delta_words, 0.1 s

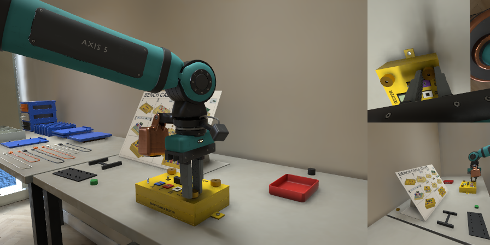R 12 215 549, 0 100 0, -64 0 -76, 24. Camera 281, 0 13 99, 100 3 0

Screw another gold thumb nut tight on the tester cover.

R left 1 cw 34 close 9
